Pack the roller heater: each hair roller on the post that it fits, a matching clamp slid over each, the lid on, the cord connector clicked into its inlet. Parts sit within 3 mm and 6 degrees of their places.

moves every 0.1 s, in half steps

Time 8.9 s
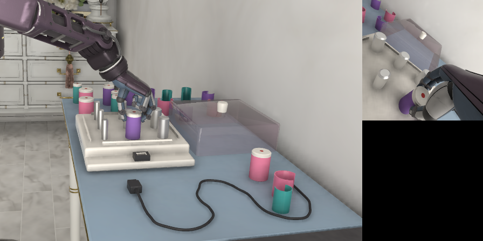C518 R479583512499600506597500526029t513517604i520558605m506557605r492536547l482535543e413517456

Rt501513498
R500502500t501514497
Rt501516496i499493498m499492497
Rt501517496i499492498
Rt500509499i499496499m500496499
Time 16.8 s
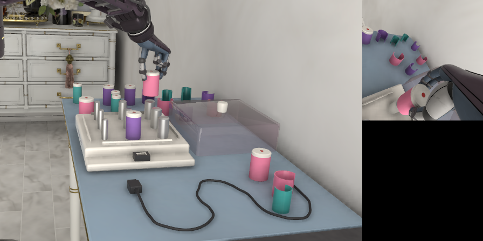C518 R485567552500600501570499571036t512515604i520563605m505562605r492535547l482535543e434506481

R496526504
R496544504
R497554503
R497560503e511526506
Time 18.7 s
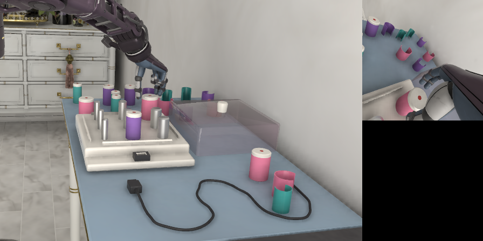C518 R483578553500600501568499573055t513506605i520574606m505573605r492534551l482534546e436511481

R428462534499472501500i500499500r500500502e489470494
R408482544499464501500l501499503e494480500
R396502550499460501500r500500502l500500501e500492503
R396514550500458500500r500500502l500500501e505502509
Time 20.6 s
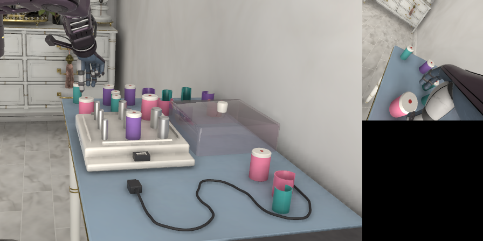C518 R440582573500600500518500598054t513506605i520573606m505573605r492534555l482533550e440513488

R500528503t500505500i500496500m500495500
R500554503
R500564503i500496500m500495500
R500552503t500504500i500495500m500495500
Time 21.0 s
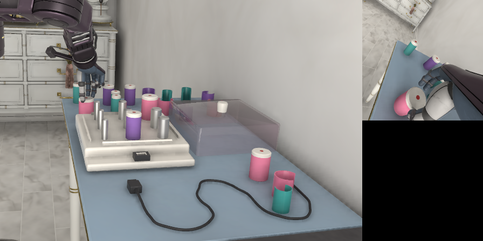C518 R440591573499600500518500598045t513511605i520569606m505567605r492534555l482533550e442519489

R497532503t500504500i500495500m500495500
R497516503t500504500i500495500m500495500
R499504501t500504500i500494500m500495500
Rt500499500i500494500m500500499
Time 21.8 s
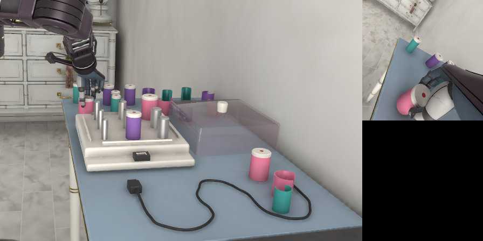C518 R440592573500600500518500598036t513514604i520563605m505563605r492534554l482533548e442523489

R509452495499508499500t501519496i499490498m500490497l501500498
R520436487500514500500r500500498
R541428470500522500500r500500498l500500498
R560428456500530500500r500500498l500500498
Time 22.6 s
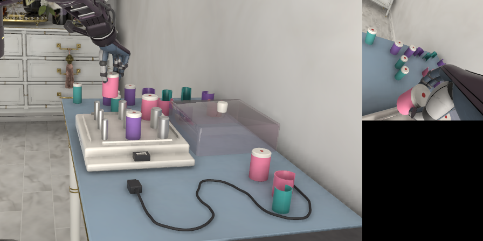C518 R458572559500600500548500588036t513514604i520563605m506562605r492534549l482533544e432507477

R585464435499540499500r500501499l500501499e474482475
R586468434499540499500e478486479
R588472433499538499500
R589476434500536500500
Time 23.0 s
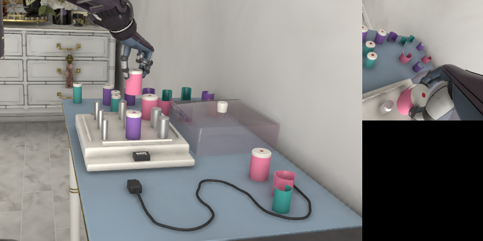C518 R477565545499600500571500571036t513514604i520562605m506562605r492535548l482534543e428504473

R582486438499532499500r499501499l500501499
R571498448499526499500
R550510462499518499500
R531518477499510499500
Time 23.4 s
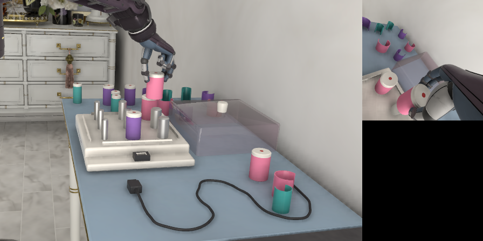C518 R489565535499600500581501559036t513514604i520562605m506562605r491535547l482535543e428506472

R513516491499506499500
hold
hold
hold
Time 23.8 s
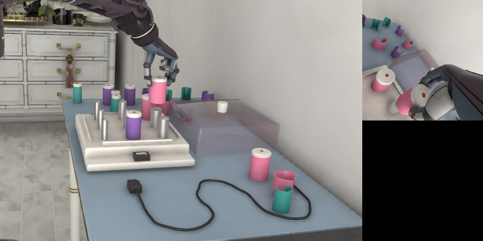C518 R491567534500600500582500557036t513514604i520562605m506562605r491535547l482535543e428507472

hold
hold
R497498503
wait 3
R498514504
R498530504e506508503
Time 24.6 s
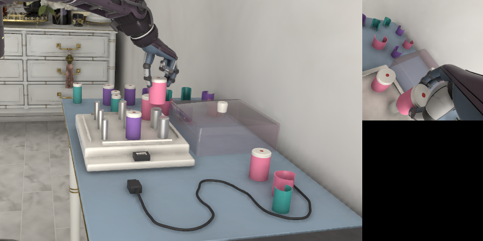C518 R491567534500600500582500557036t513514604i520562605m506562605r491535547l482535543e429507472

R498548504e510516505
R499556501e511520506
R499558501
R499556501
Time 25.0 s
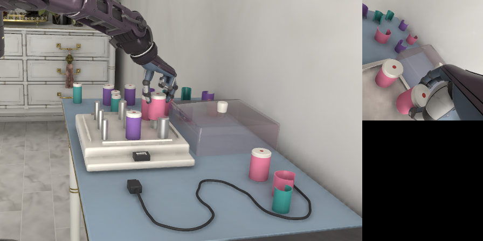C518 R491579535500600500582500557036t513514604i520562605m506562605r491535547l482535543e431511473

R499542501
R499528501
R497514500
hold
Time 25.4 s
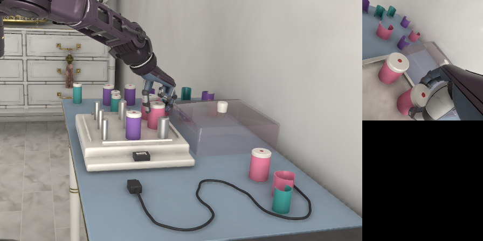C518 R491584535500600500582500557036t513514604i520562605m506562605r491535547l482535543e432514474

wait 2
R500500500t500509499i500496500m500495499
Rt500499500i500499500m500499500
Rt500498500i500502500m500502500
R499496501t500496500i500504500m500504500
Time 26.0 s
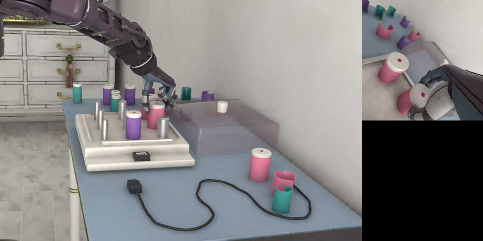C518 R491584535500600500582500557040t514512604i521564605m506563605r491535547l482535543e432514474

R499486501t499495500i499507500m500508500r500500501l500500501
R497470506t499496500r500499504l500498504
R489456521500498500500t499498500m500504500r500499503l500499503
R477450540i500501500r500499505l501499505
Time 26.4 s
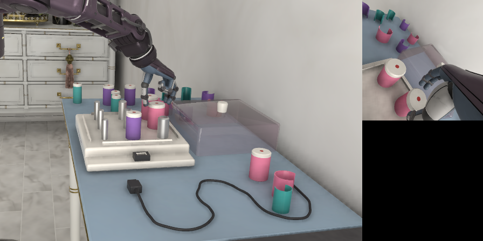C518 R490578536500600500582500558050t513508604i520570605m506570605r491534551l481534546e431512473

R463458566500496500500e509468524
R453472587r500500504l501499503
R445488603500496500500r500500502
R443498607500496500500l500500501
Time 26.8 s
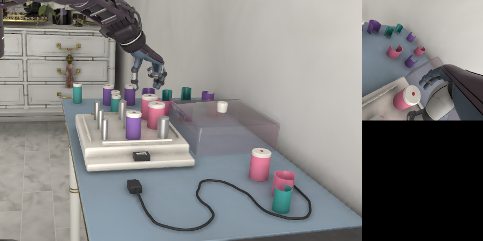C518 R483573550500600500581500559050t513508604i520570605m506570605r491534555l482533549e434507480

R441506607500494500500r500500501l500500501
R442508605e535500571
R442510605500496500500e535504576
R444514604500494500500e534506583
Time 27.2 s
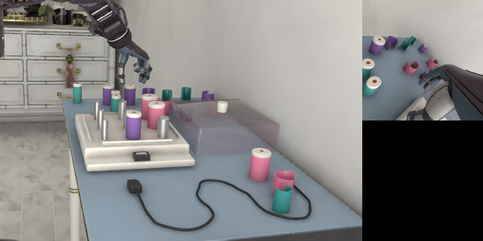C518 R472575570500600499579500561050t513508604i520570605m506570605r491534555l482533550e441508493

R444516604e530514589
R445518603500496500500e526514593
R448520594501496501500e519516589
R456520582
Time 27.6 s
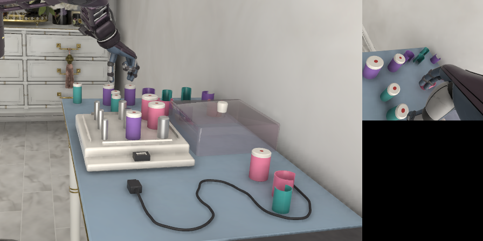C518 R461579590499600500577501564050t513508604i520570605m506570605r491534555l482533550e446510510

R465522562501498499500
R476520542501498499500
R488514522
hold
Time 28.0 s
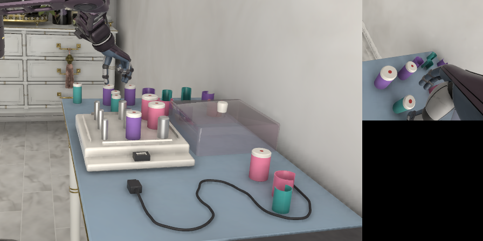C518 R457582598500600500576500565050t513508604i520570605m506570605r491534555l482533550e447514519

R499500501
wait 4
R499500499
hold
hold
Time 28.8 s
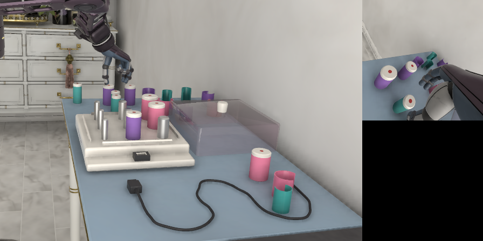C518 R457582597500600500576500565050t513508604i520570605m506570605r491534555l482533550e448514519

hold
R500526503t500505500i500495500m500495500
R501552504
R500562503499500499500t500505500i500495500m500495500
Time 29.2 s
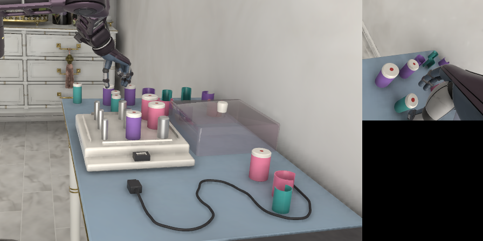C518 R457587598500600500576500565044t513511604i520567605m506567605r491534555l482533550e448517519

R500550503t500504500i500495500m500495500
R499530501t500504500i500495500m500495500
R499514501t500504500i500495500m500495500
Rt500504500i500495500m500495500
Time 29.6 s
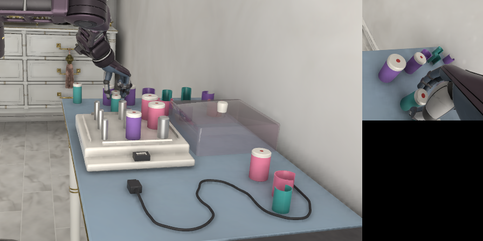C518 R457594598500600500576500565033t513516604i520561605m506561605r491534555l482533550e449523520

R499500501t500504500i500495500m500495500
Rt500504500i500494500m500495500
Rt500504500i500494500m500495500
Rt500504500i500494500m500495500
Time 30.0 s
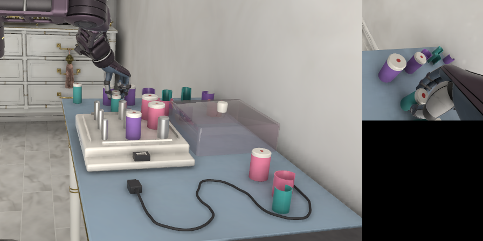C518 R457594598500600500576500565024t513519605i520555606m506555605r491534555l482533550e449523520

Rt500499500i500499500m500495500
Rt500507499i499496499m499498499
R499498501t501515496i499494497m499496497r500500497l500500498
R499486501t502519495i499492497m499495497l501500498e498484504
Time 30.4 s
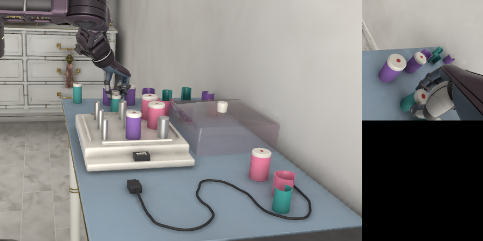C518 R457594598500600500576500565021t512520605i520553606m505553605r491534555l482533550e449523520

R497470500t502517495e499470496
R497448497i499490498m500492498r500500498l501501498e496456493
R497428494t501516495m500492497r500500498l501500498e494446484
R499408484t501516496i498490497r500500498l500500498e488434473
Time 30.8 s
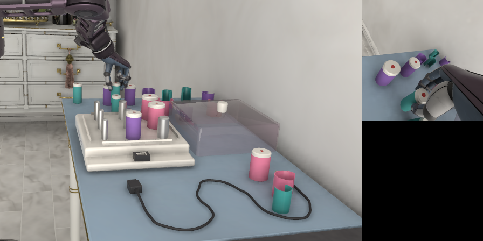C518 R457585597501600500576500565020t513521604i521554606m505553605r491534552l483533547e448516519

R499400466e482426454
R500420435t502518495i498490496r500500498l500500498e477436428
R498450407t502519495m500492497
R499478390r500501498l500501498
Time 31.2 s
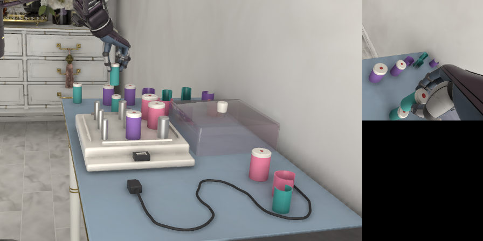C518 R457570586501600500576499565020t512521604i520553605m505553605r492534550l482533545e444504507

R499490381r500501498
R499494381e452496381
R498494382e442496385
R499494381e431500384
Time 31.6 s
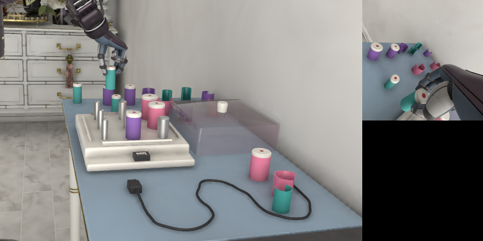C518 R457569567501600500576499565020t512521604i521553605m505553605r492535548l482534544e436504484

R498494382e422506389
R500494383e414510395
R499492387e410514409
R500494394
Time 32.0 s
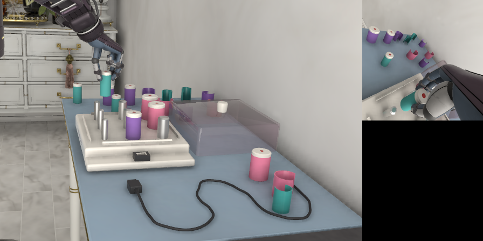C518 R457568544501600500576499565020t512521604i521553605m505553605r492535548l482534544e420506464

R498494409
R500496429
R501496450t503519495i498490497r500501499l500501499
R500498473
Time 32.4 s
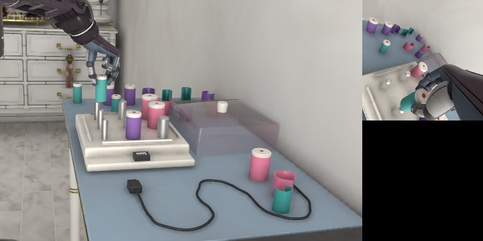C518 R457566526501600500576499565020t512521604i521553605m505553605r492535548l482534543e407510454

hold
hold
R500500503
hold
hold
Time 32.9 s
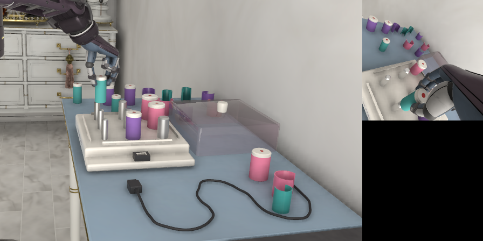C518 R457566525500600500576500565020t513521605i521554606m505553605r492536547l482535543e406510453

R500514503
R501532504501502501500
R501550504
R500558503
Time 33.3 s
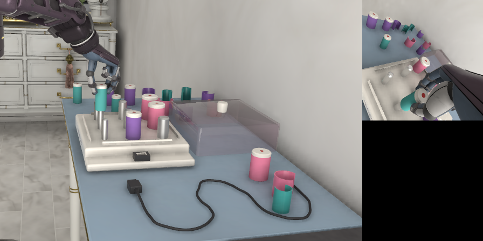C518 R458573525499600501577500564020t513521605i521554606m505553605r492536547l482535543e407512453

R499560501
R499556501
R499544501
R499528501
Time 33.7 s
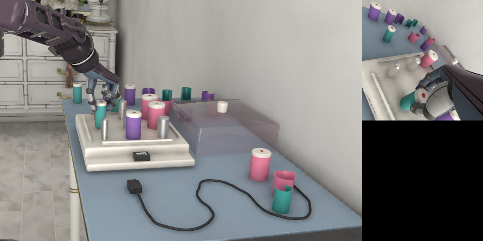C518 R458583525500600501577500564020t514521605i521554606m505553605r492536547l482535543e410517454

R499514501
hold
hold
Rt501514496i498491497m500494497
R499498501t500505499i499497499m500498499
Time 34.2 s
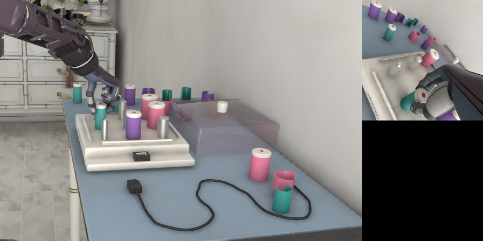C518 R457584525500600501577500564020t514521605i521554606m505553605r492536547l482535543e410518454

Rt500499500i500501500m500501500
R499496501t500497500i500503500m500503500
R499486501t500495500i500505500m500505500
R500470506500498500500t500486499i500515499m500516499r500500503l500499503
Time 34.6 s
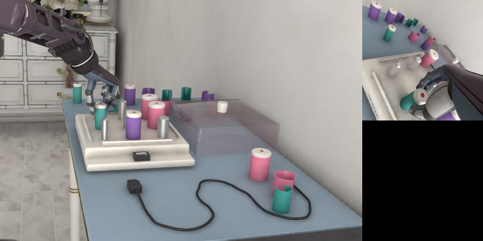C518 R457583525500600501577500564027t513518605i520557606m506557605r492536547l482535543e410518454

R498458527500496500500t499491500i500513500m500513500r500499503
R495454551500492500500i500508500m500508500r500500504l501498505
R492462586500486500500r500500503l500500503
R490476610500484500500t500501500r500500503
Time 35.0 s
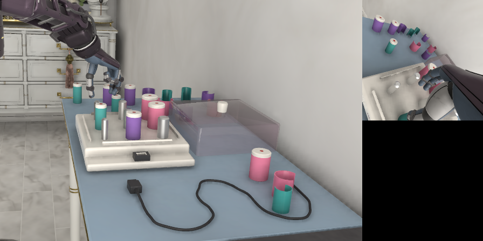C518 R457575536500600501573500569048t512509605i520570606m506569605r492535552l482533548e414513457

R487492627500480500500l500500501
R488500628500478500500i499499500r500500502l500500501
R487506627500476500500e582492598
R487510627500476500500l501500501e575494605
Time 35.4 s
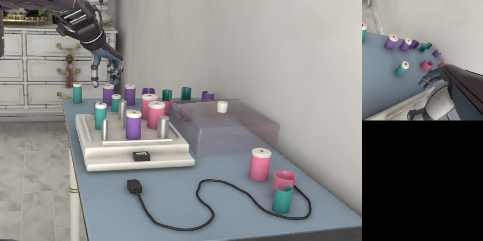C518 R454575560499600500562501578047t513510605i520569606m506569605r492535554l481534549e432511475

R487512627501476499500r500499501e566502610
R487514627501476499500
R487516627501476499500l500499501
R487518624500476500500r500500501
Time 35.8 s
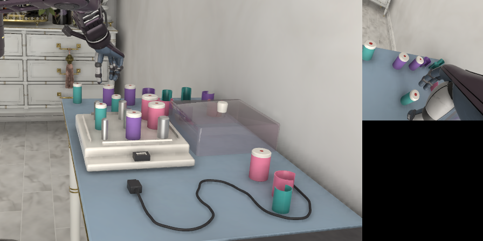C518 R452577580499600500551500586047t513510605i520569606m506569605r492534555l482533549e443512496

R487516627500478500500r500500501e529514620
R487516624501480499500e519512618
R488516614501482499500
R490514602501486499500
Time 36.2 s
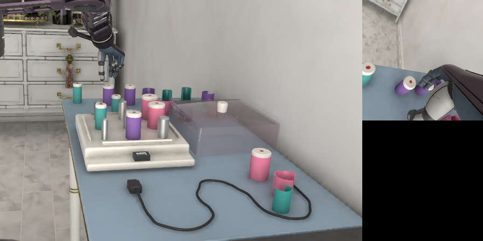C518 R450581606499600499537501593047t513510605i520569606m506569605r492534556l482532550e448514518

R493510578501490499500
R496506555501494499500e500524547
R499504528
hold
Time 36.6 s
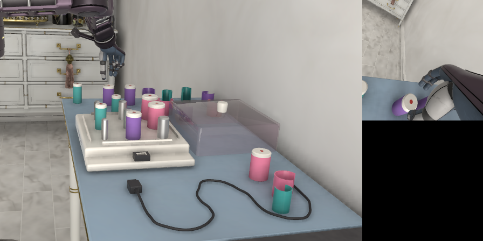C518 R449582615499600500534501594047t513510605i520569606m506569605r492534556l482532550e448518529

hold
hold
R500526500t500505500i500495500m500495500
R500550500e503546500
R500560500t500505500i500495500m500495500e504566499
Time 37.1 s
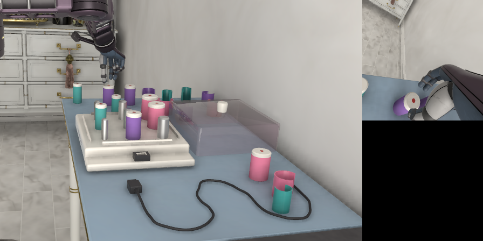C518 R449587615499600500534500594040t513513605i520565606m506565605r492534556l482532550e448522529

R500548500500500497500t500504500i500494500m500495500
R500528500t500504500i500494500m500495500
R499516501t500504500i500494500m500495500
Rt500499500i500499500m500495500
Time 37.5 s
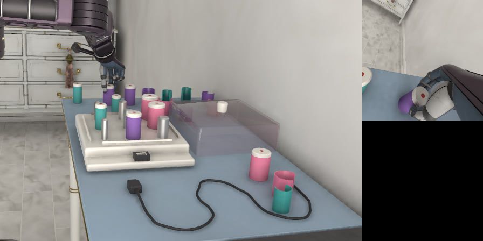C518 R450593615501600500534500594031t513516605i520560606m506560605r492534556l482532550e448529529

Rt500501500i500497499m499500500
Rt501509498i500495498m500498499r500500499l500500499
R499498499t501517496i499492498m500496498r500500497l501500498
R499486499500502500500t501518496i499492498m500493498
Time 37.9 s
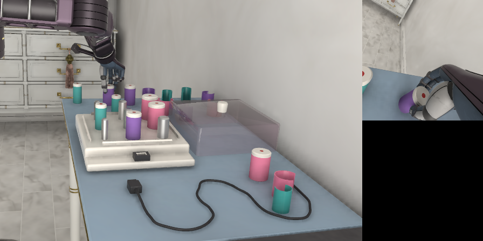C518 R450593615501600500534500594029t513518604i520559605m505559605r492534554l482532549e448529529

R500470497i499491498l501500498
R503452486500504500500i499490498m500492498r500500498l501500498
R507438469500506500500r500500498
R514432441500510500500t502517496r500500498l500500498
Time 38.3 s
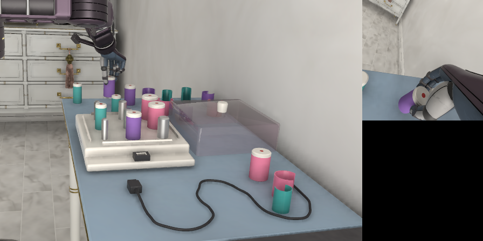C518 R450586613501600500536500593029t512518604i520558605m506558605r492534552l483532547e448524526

R520434419500514500500m499492497r500500498l500500498
R525446401500516500500t502518496r500500498
R528456392499516501500r500500498l500501498e484464395
R528466389499516501500e477468396
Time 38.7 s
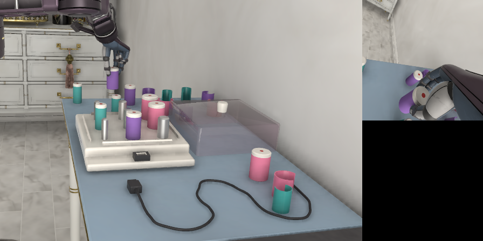C518 R455575595501600501545499589028t513518604i520558605m505558605r492534550l483533545e447517508

R530472388499518501500e470476397
R530478388500518500500i498490497r499501499l500501499e462480394
R530480388500518500500
R531480387500516500500
